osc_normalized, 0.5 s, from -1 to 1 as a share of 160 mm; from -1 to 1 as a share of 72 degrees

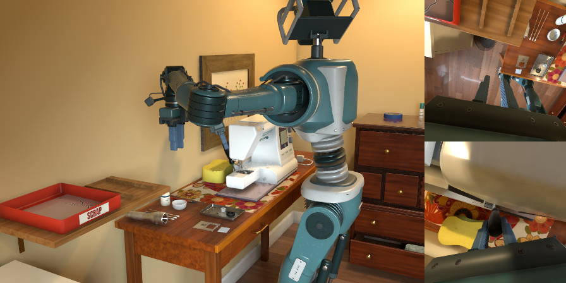R 516 -302 950, -29 -15 -94, -49 87 1, 25. L 359 328 1095, 1 0 -100, 1 -100 0, 24. Base. Camera -365 1397 1382, 48 -85 -21, -87 -49 -2

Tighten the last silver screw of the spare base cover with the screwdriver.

[0.010, -0.002, -0.002, 0.234, 0.121, 0.780, 1.00, 0.000, 0.000, 0.000, 0.000, 0.000, 0.000, 0.55, 0.000, 0.000, 0.000]
